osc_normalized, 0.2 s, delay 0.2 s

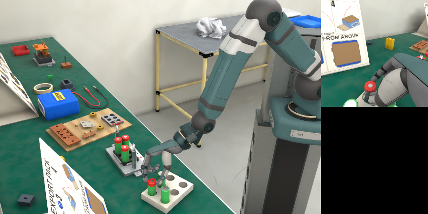R 372 -486 69, 62 -12 -78, -19 -98 0, 14, tips 15 26 124, 16 68 125, 6 43 74. Base. Camera 1190 -342 776, -87 -13 -48, -15 99 1

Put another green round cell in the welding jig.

[0.000, -0.003, 0.030, 0.000, 0.000, 0.000, 1.00, 0.003, 0.052, -0.015, 0.010, -0.057, -0.020, 0.007, -0.001, -0.017, 0.000, 0.000, 0.000]
